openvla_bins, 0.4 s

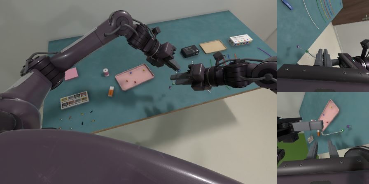R 153 -49 564, -69 2 72, 66 43 62, 30. L 159 -104 584, 77 42 48, 56 -9 -82, 3. Camera 1475, 0 -51 -86

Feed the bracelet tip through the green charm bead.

150 137 105 128 128 128 69 123 126 129 132 125 131 0
